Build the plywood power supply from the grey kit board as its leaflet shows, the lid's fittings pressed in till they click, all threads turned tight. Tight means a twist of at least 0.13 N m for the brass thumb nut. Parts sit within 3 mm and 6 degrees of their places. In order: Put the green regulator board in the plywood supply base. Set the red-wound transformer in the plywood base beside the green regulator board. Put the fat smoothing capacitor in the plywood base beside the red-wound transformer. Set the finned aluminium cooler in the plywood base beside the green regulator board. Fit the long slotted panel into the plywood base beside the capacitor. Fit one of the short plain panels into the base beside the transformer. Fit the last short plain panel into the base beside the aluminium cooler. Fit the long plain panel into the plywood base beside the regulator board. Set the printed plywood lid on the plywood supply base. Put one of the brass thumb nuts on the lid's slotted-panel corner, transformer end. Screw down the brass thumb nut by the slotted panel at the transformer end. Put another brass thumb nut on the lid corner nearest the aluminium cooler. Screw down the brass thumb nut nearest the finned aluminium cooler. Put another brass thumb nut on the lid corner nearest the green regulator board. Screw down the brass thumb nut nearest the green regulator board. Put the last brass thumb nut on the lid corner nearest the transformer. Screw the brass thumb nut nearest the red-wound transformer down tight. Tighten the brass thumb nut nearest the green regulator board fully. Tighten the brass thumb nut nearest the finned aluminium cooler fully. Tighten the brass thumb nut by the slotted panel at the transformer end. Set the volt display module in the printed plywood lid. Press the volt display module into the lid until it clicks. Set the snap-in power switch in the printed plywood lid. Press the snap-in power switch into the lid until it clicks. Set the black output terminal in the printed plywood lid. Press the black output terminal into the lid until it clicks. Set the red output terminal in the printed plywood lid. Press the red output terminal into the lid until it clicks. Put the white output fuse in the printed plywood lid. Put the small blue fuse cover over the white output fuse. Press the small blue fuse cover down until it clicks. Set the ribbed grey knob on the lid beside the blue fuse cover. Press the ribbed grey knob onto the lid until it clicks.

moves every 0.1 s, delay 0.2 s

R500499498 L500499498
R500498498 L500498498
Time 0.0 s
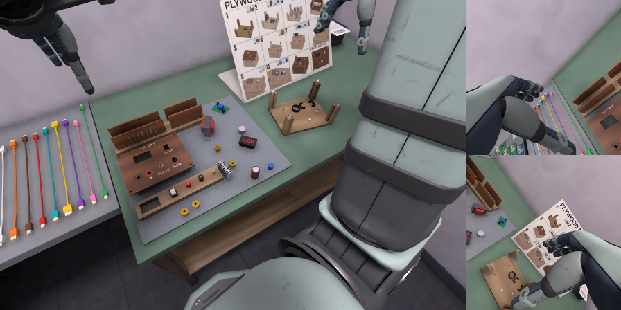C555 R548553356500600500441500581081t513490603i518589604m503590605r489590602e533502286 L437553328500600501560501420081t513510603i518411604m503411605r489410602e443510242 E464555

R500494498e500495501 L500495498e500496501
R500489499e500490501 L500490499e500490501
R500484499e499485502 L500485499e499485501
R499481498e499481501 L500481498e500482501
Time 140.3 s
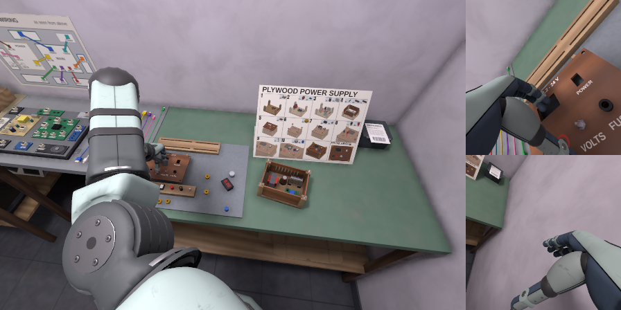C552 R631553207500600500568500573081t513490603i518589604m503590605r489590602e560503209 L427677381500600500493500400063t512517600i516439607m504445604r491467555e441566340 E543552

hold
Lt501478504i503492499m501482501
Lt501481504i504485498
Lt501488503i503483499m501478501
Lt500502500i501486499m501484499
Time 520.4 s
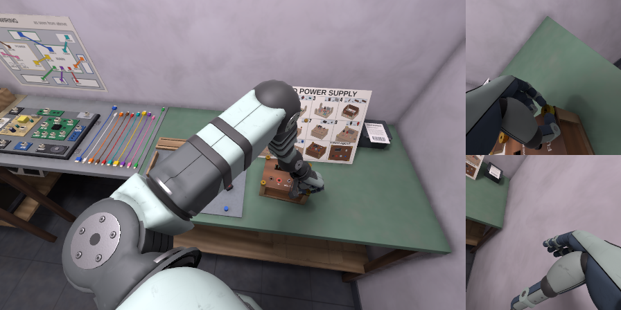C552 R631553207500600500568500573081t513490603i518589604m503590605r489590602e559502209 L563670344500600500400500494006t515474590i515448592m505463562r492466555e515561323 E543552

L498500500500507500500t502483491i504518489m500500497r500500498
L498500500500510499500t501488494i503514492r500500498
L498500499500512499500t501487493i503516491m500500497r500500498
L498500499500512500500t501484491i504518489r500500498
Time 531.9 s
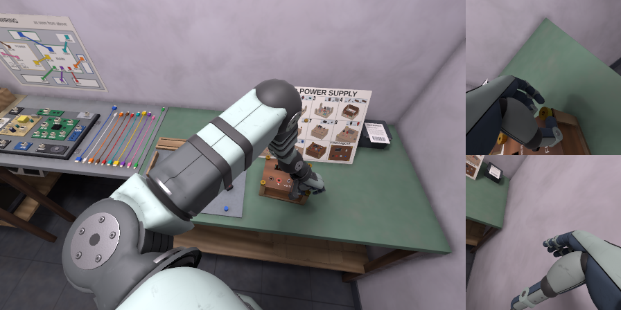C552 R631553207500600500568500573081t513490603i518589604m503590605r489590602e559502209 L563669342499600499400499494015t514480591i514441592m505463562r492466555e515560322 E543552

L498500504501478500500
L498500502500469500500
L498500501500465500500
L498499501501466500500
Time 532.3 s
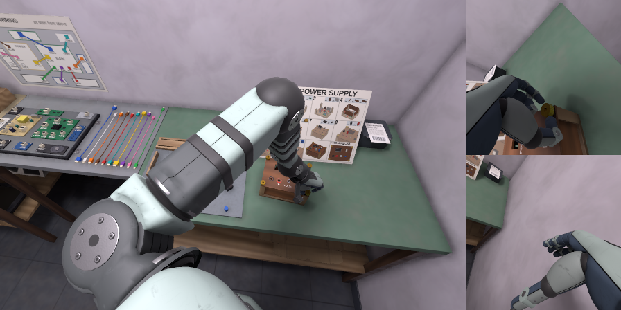C552 R631553207500600500568500573081t513490603i518589604m503590605r489590602e559502208 L563670343500600499404500471015t514480591i514441592m505463562r492466555e516559321 E543552

L498499501501465500500
L498499502501466500500
L498500502501473500500
L498500502501483500500
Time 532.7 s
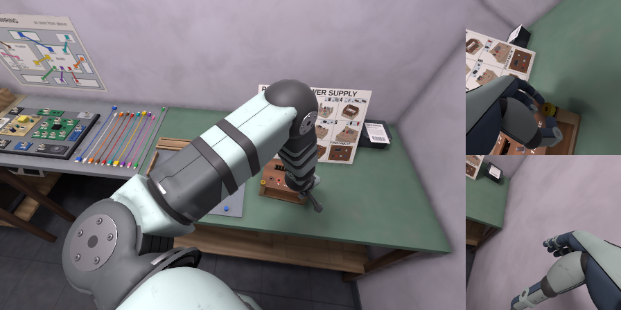C552 R631553207500600500568500573081t513490603i518589604m503590605r489590602e559502209 L562670344501600500431500428015t514480591i514441592m505463562r492466555e519557317 E543552

L498500501500491500500
hold
hold
hold
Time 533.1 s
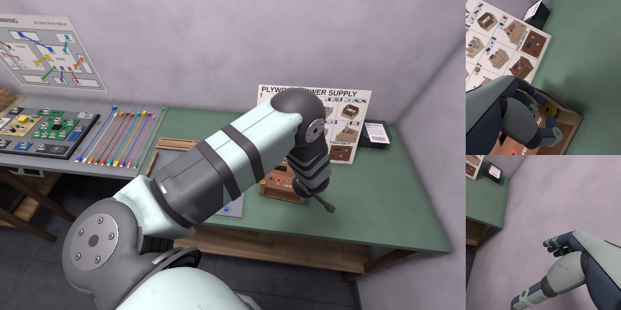C552 R631553207500600500568500573081t513490603i518589604m503590605r489590602e559502209 L562670345501600500448500414015t514480591i514441592m505463562r492466555e522558314 E543552

L499499498500501500500
L499498496500502501500
hold
hold
hold
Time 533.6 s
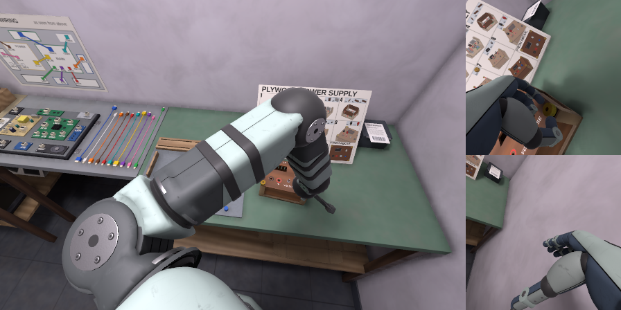C552 R631553207500600500568500573081t513490603i518589604m503590605r489590602e559502209 L562670344500600500447500415015t514480591i514441592m505463562r492466555e522558313 E543552

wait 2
Lt500497500i500504500
Lt501495500i501505500
Li501506500
Lt500497500i501506500
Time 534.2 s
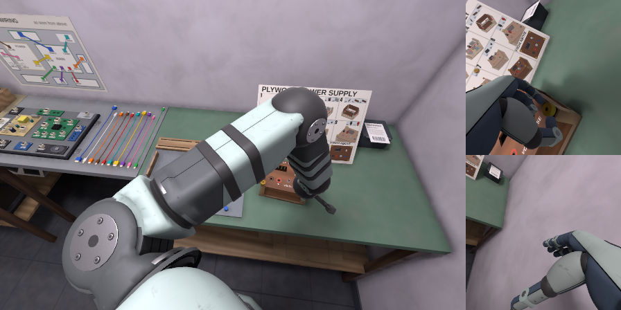C552 R631553207500600500568500573081t513490603i518589604m503590605r489590602e559502209 L562670344500600500447500415014t514480591i514442592m505463562r492466555e522558313 E543552

Lt500498500i501506500
Li500500499
Lt500501500i500502499
Lt501493496i502510494m500500499r500500499
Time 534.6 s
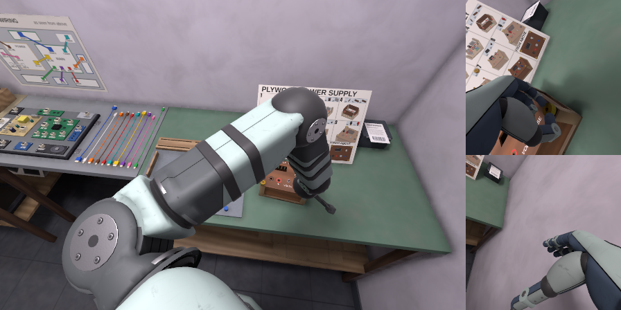C552 R631553207500600500568500573081t513490603i518589604m503590605r489590602e559502209 L562670344500600500447500415006t515475591i515448593m505463562r492466555e522558313 E543552

Lt502484491i504519489m500500497r500500497
Lt503478486i505523483
L499500499500503500500m500500497
L498500499500509500500t503477486i506523482m500500497r500500498
L499500499500513499500r500500498
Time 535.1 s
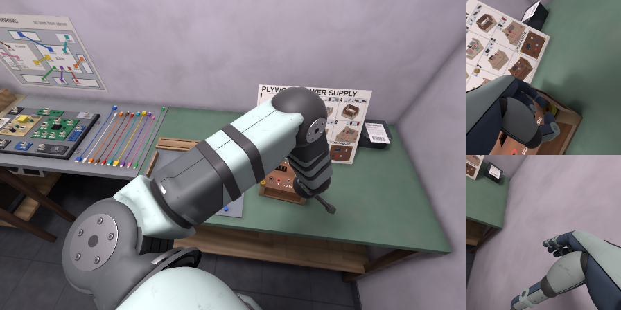C552 R631553207500600500568500573081t513490603i518589604m503590605r489590602e559502209 L562669344500600500447500415005t515474590i515449592m506463559r492466553e522558313 E543552

L499500500500514499500i506524482m500500497r500500498
L499501499500512500500i506524481r500500498
L499501499
Lm500500498r500500498
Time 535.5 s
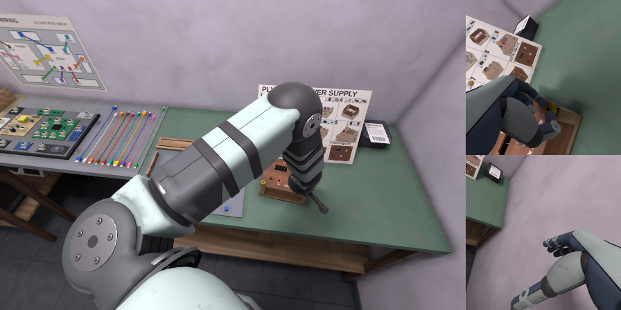C552 R631553207500600500568500573081t513490603i518589604m503590605r489590602e559502209 L563669344500600500433501426005t517474591i515449593m506463556r492466551e521557315 E543552

hold
hold
L499501499499505500500m500499499r500499499
L500501499499509500500
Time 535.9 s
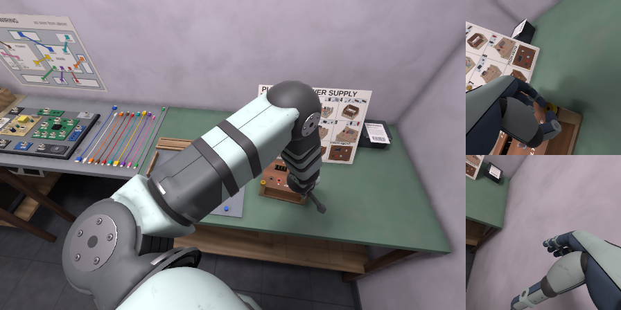C552 R631553207500600500568500573081t513490603i518589604m503590605r489590602e559502209 L562669344500600501431500428005t517474591i515449593m506463554r492466549e520557316 E543552

L500501499500511500500
L500501498500511500500
Lt498478485r499499499
L500501498500503500500
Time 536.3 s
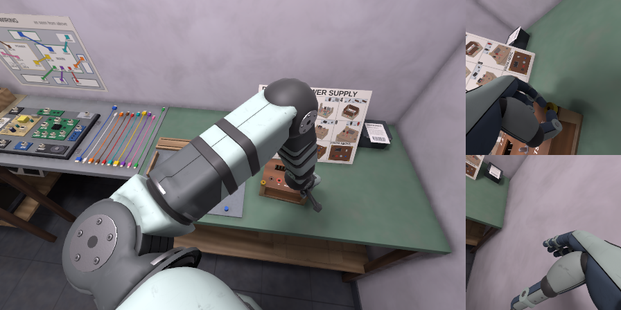C552 R631553207500600500568500573081t513490603i518589604m503590605r489590602e559502209 L563669344500600501423500436005t519474590i515449593m506462553r492465548e520556317 E543552

hold
hold
L500501498499505500500
L500501498499510500500
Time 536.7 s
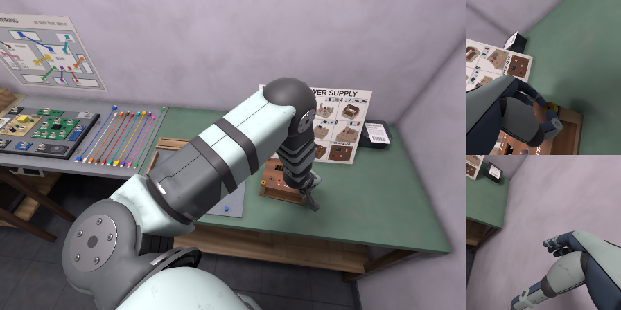C552 R631553207500600500568500573081t513490603i518589604m503590605r489590602e559502209 L563669344500600501421500439005t520473590i515449593m506462553r491464547e519556317 E543552

L500501498500512500500
L500501497500511500500t496478486i506524480
L500501497
hold
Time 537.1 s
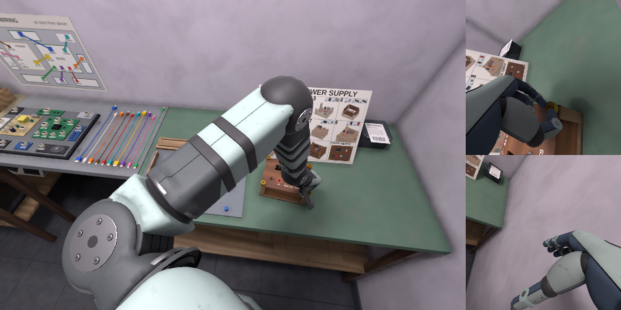C552 R631553207500600500568500573081t513490603i518589604m503590605r489590602e559502209 L563669344500600501414500449005t520473590i515449593m506462553r491464547e518556318 E543552

hold
L500501497500506500500
L500501497500510500500
L501501497499512500500t496479486i506525478
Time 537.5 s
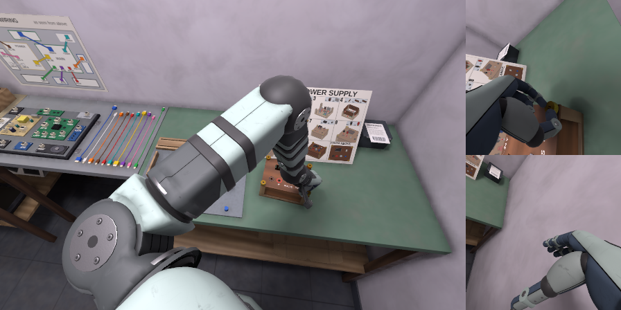C552 R631553207500600500568500573081t513490603i518589604m503590605r489590602e559502209 L563669345500600501412500452004t519473590i515449593m506462553r491464547e518557319 E543552

L500501497499511500500
L500501497500507499500
hold
hold
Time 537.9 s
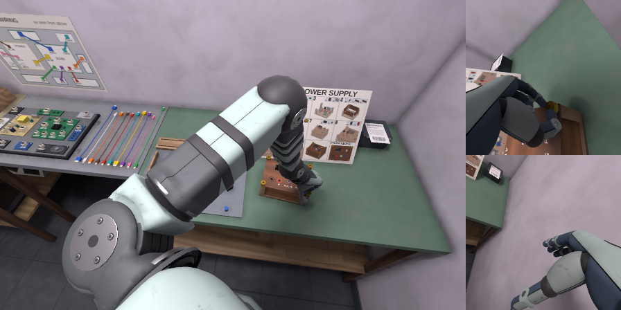C552 R631553207500600500568500573081t513490603i518589604m503590605r489590602e559502208 L563669344500600500406500466004t519473590i515449593m506462553r491464547e517557320 E543552

hold
L499499499500500500500
Lt495479487
hold
hold
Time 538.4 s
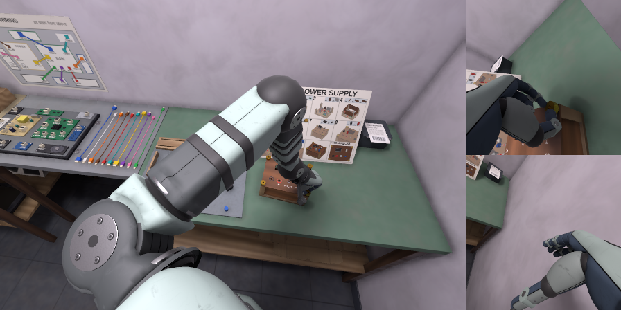C552 R631553207500600500568500573081t513490603i518589604m503590605r489590602e559502209 L562669344500600501406500466004t519473590i515449593m506462553r491464547e516558320 E543552

Lt495482490i505522482
Lt497492496i502511494
Lt500501500i500499500
hold
L499500500t500501500i500498500
Lt500501500
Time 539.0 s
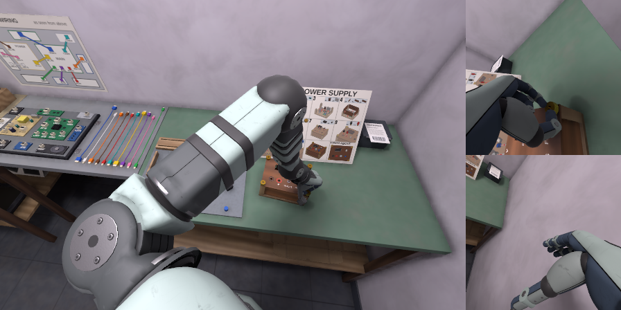C552 R631553207500600500568500573081t513490603i518589604m503590605r489590602e559502209 L563669344500600501406501466005t518473590i515449593m506462553r491464547e516557320 E543552

Lt500503500i499497500
Lt499506500i499494500m500501502r500501502
Lt497506500i499494499m500501505r500501504
Lm500500505r501502505
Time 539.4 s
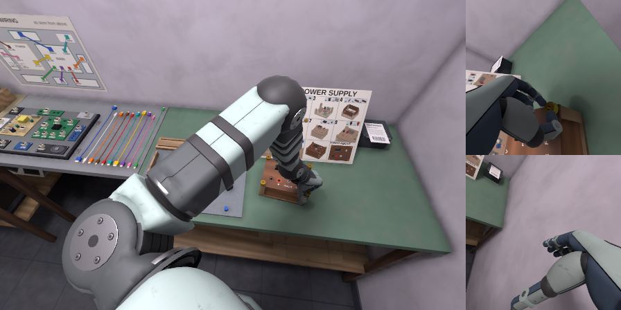C552 R631553207500600500568500573081t513490603i518589604m503590605r489590602e559502209 L563669344500600501406501466008t518475590i514446593m506462553r491464547e516558321 E543552

Lt497502500m500500505r501501505
Lt498500500m500500505r500501504
Lr500500503
Lr500500502
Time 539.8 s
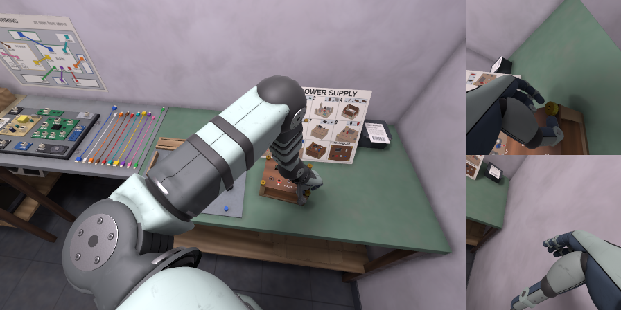C552 R631553207500600500568500573081t513490603i518589604m503590605r489590602e559502209 L563669345500600501406501466015t515480590i514441592m506463559r492466553e516558321 E543552

hold
Lr500500501
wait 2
L499498499
L499495498499501500500
L500488499499499500500
L500482502500496500500
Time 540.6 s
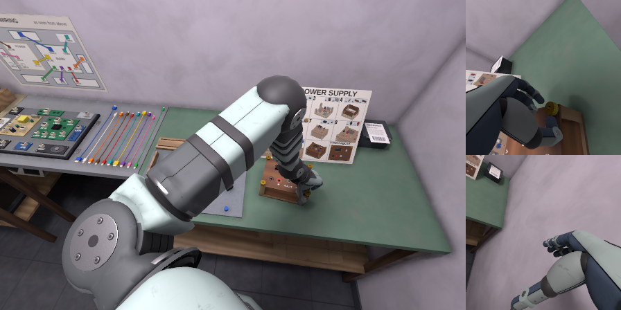C552 R631553207500600500568500573081t513490603i518589604m503590605r489590602e559502209 L563669344500600501406501466015t514480590i514441592m506463562r492466555e516557320 E543552

L501483508500487500500
L502489515500478501500
L504495519500471501500
L505497521501469500500
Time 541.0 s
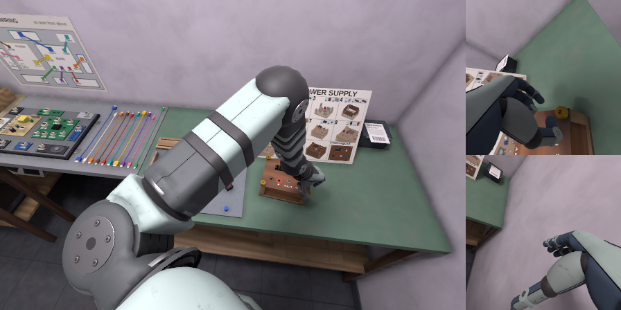C552 R631553207500600500568500573081t513490603i518589604m503590605r489590602e559502209 L563663346500600500409500459015t514480590i514441592m506463562r492466555e516552319 E543552

L505498520501469500500
L505498520500469500500
L504499520500468500500
L504499520500468500500
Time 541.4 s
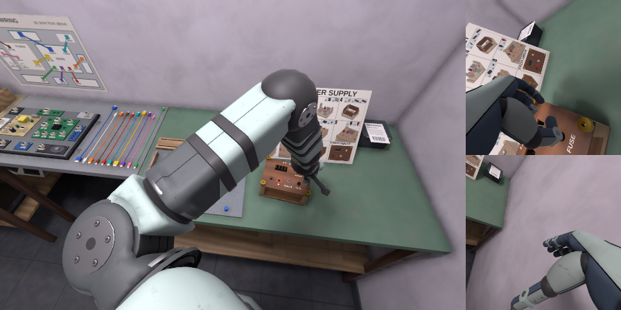C552 R631553207500600500568500573081t513490603i518589604m503590605r489590602e559502209 L565662354500600500434500425015t514480590i514441592m506463562r492466555e518553316 E543552

L504499521500467500500
L505499522501468500500
L504499520501470501500
L503499516500475501500
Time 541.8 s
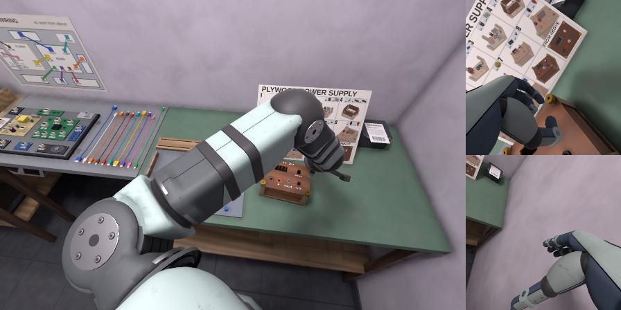C552 R631553207500600500568500573081t513490603i518589604m503590605r489590602e559502209 L568662363500600499476499403015t514480590i514441592m506463562r492466555e522561314 E543552

L501498511500482500500
L500498506500490499500
hold
hold
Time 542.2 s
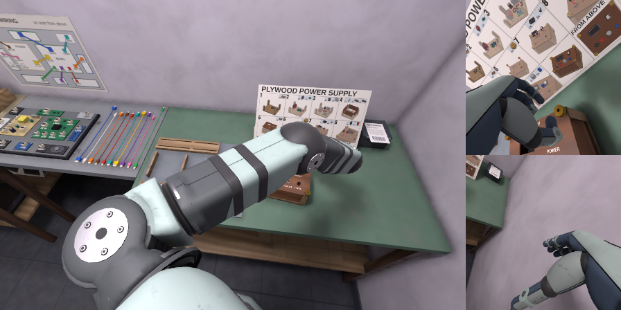C552 R630553207500600500568500573081t513490603i518589604m503590605r489590602e559502209 L569661370499600499512499401015t514480590i514441592m506463562r492466555e526574310 E543552

hold
hold
L499503500501500500500
L498508500
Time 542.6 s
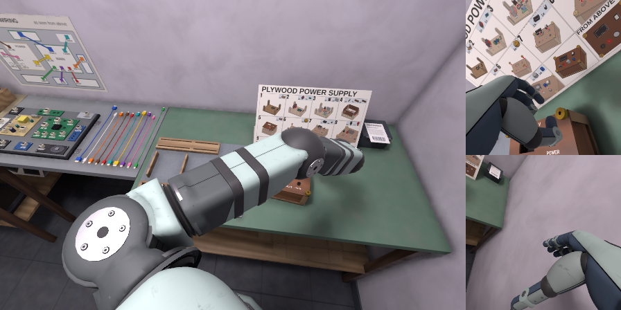C552 R630553207500600500568500573081t513490603i518589604m503590605r489590602e559502209 L570661371500600499516499401015t514480590i514441592m506463562r492466555e527576310 E543552

L498515499
L498518500501499500500
L497516500
L498509500
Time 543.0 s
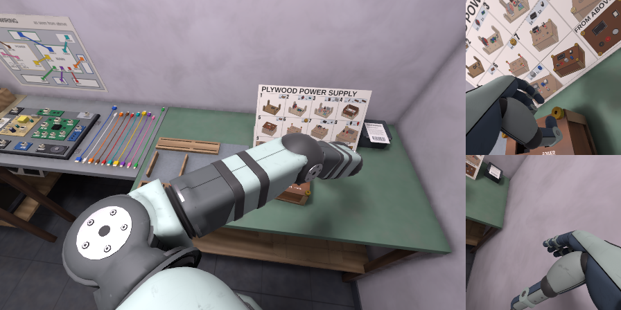C552 R630553207500600500568500573081t513490603i518589604m503590605r489590602e559502209 L570664371500600500516500401015t514480590i514441592m506463562r492466555e527580309 E543552

hold
hold
hold
hold
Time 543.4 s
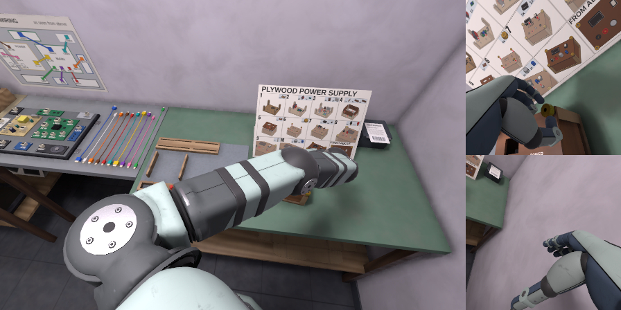C552 R630553207500600500568500573081t513490603i518589604m503590605r489590602e559502209 L570670371499600500516500401015t514480590i514441592m506463562r492466555e527586308 E543552

hold
hold
L497499500
hold
L497499500
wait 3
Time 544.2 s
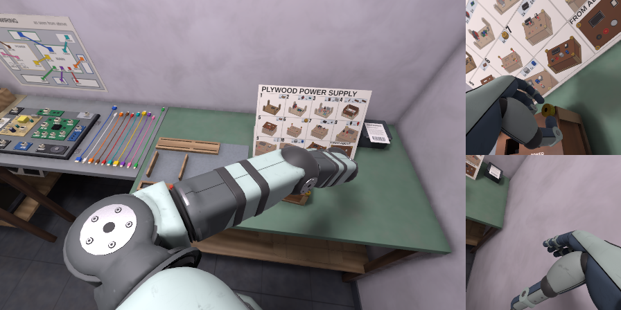C552 R630553207500600500568500573081t513490603i518589604m503590605r489590602e559502209 L570669371500600501516501401015t514480590i514441592m506463562r492466555e527586308 E543552

Lt500497500i500504500
Lt500495500i501505500
Li501505500
Li501506500
Li500505500
Lt500499500i500505500
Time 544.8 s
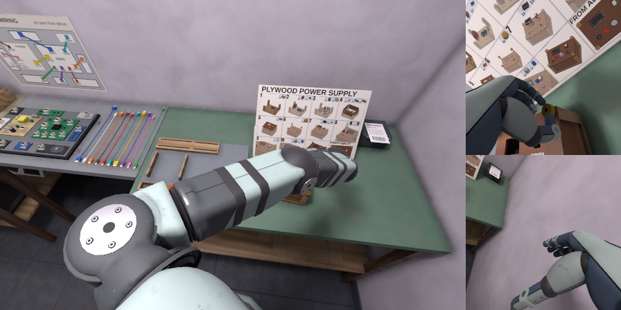C552 R630553207500600500568500573081t513490603i518589604m503590605r489590602e559502209 L570669371500600501516501401008t514475590i515446592m506463562r492466555e527586308 E543552

Lt500495497i501508495m500500499r500500499
Lt501486493i503515490m500500497r500500497
Lt503479488i505520485
Lm500500497
L498499499500504500500t504478487i504521485m500500497r500500498
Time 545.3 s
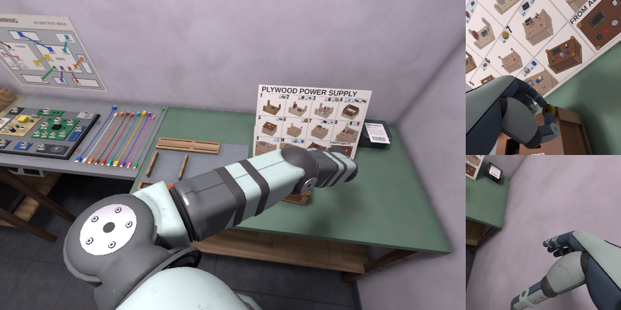C552 R630553207500600500568500573081t513490603i518589604m503590605r489590602e559502209 L570669371500600501516501401006t514475590i515449592m506463561r492466554e527586308 E543552

L497499499500511500500r500500498
L498499500500516499500t505478486i505522484m500500497r500500498
L498499500500517499500r500500498
L498499499500517500500
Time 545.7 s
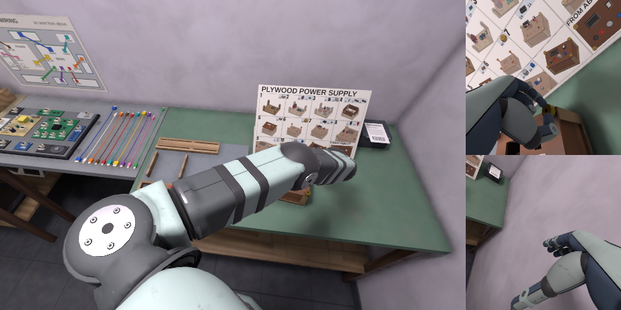C552 R630553207500600500568500573081t513490603i518589604m503590605r489590602e559502209 L570669371499600501510501400005t513474590i515449592m506463557r492466552e526582310 E543552

L498499499500517500500m500500498r500500498
L498499500500518500500
L498499500500517499500
L498499500500517499500m500499498r500499499
